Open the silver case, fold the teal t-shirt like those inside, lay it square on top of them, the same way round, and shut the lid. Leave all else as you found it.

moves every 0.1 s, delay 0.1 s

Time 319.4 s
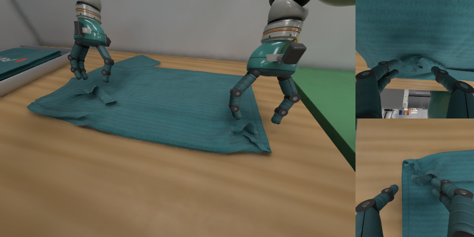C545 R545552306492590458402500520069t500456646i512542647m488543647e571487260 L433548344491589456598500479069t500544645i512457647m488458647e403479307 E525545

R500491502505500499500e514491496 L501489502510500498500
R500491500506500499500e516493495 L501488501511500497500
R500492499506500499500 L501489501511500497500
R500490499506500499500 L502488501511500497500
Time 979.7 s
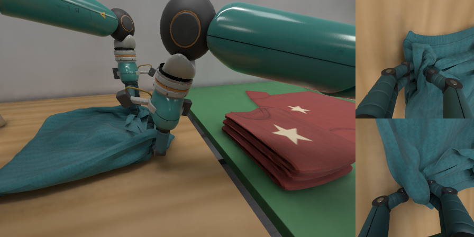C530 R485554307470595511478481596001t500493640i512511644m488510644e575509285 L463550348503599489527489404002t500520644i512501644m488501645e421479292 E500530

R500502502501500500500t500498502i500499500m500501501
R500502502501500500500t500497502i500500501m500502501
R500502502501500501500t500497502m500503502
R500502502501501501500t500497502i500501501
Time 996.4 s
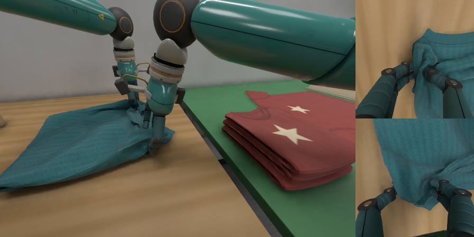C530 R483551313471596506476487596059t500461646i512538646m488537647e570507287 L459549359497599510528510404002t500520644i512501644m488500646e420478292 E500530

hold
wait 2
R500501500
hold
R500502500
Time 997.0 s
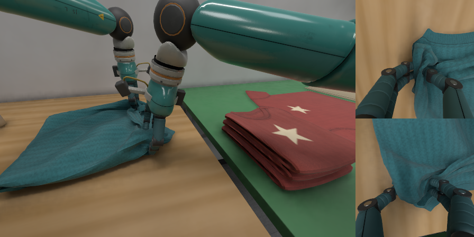C530 R483552313471596506476486596059t500461646i512538646m488537647e570507287 L459549359497599510528510404002t500520644i512501644m488500646e420478292 E500530

R500502500
R500503500
R500503500
Re501497501
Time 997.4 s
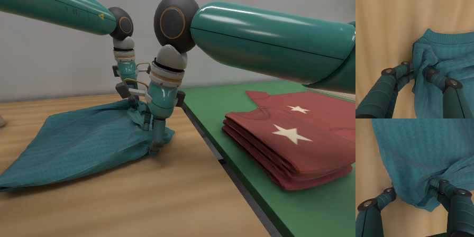C530 R483553313471596506476486596058t500461646i512538646m488537647e570508287 L459549359497599510528510404002t500520644i512501644m488500646e420478292 E500530

R500500500e500500500
hold
hold
hold
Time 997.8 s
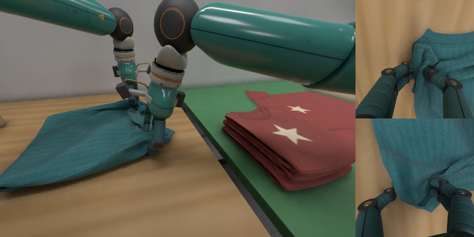C530 R483553313471596506476486596058t500462646i512538646m488537647e570508287 L459549359497599510528510404002t500520644i512501644m488500646e420478292 E500530

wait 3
Rt500505500i500495500m500495500
R500501501501500500500
R499502502502500500500t500505500i500495500m500495500
R499503503502500500500t500505500i500495500m500495500 L500500500
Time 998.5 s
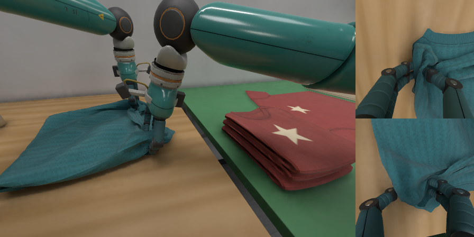C530 R483553313471595507476485596051t500465646i512533646m488533647e570508287 L459549359497599510528510404002t500520644i512501644m488500646e420478292 E500530

R499503504502500500500t500505500i500495500m500495500
R499503504503501500500t500505500i500495500m500495500
R499503504t500505500i500495500m500495500
R500503503503501500500t500505500i500495500m500495500
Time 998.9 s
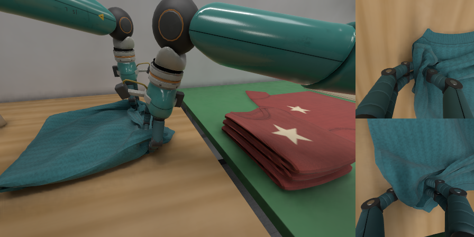C530 R482553314471595510476483596041t500469646i512528647m488527647e569508287 L459549359497599510528510404002t500520644i512501644m488500646e420478292 E500530

R500502504t500505500i500495500m500495500
R500502504503500500500t500505500i500495500m500495500
R499502504503500500500t500505500i500495500m500495500
R499502503503501500500t500505500i500495500m500495500
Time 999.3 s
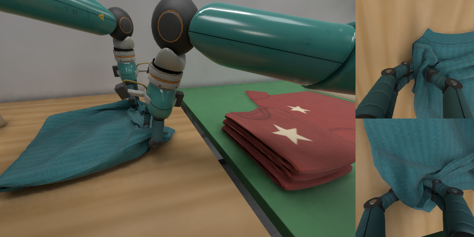C530 R482553315471595513476480595031t500474645i512523647m488522647e570508287 L459549359497599510528510404002t500520644i512501644m488500646e420478292 E500530

R499502503t500505500i500495500m500495500
R499502504502500500500t500505500i500495500m500495500
R499502504503500500500t500505500i500495500m500495500
R499502503t500505500i500495500m500495500
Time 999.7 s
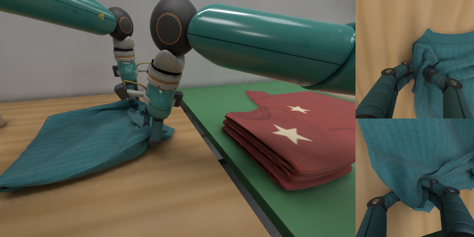C530 R481553317471594516477477595020t500480645i512518647m488516647e569508287 L459549359497599510528510404002t500520644i512501644m488500646e420478292 E500530

R500502503502501500500t500505500i500495500m500495500
R500502504502501499500t500505500i500494500m500494500
R500502503502501499500t500505500i500494500m500494500
R499502503502501500500t500505500i500494499m500494499
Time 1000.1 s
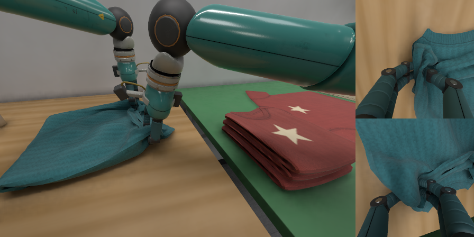C530 R481553318472594519478475594011t500484646i512513648m488512648e569508287 L459549359497599510528510404002t500520644i512501644m488500646e420478292 E500530

R500503503502500500500t500506500i500493499m500493499
R500503502t500501499i500493499m500492499
Rt500500499i500493499
R500502502i500492499m500496498
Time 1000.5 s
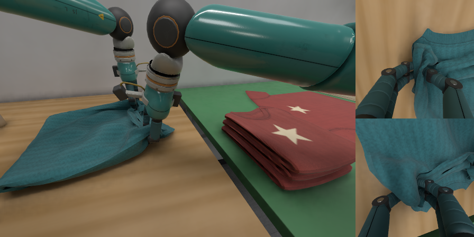C530 R481553318471594520478473594009t500483646i512509648m488509648e569508287 L459549359497599510528510404002t500520644i512501644m488500646e420478292 E500530

Ri500492499
Rt500501500i500492499
Rt500507497i500493496m500492497
Rt500519492i500484491m500483493
Rt500529485i500476486m500475488
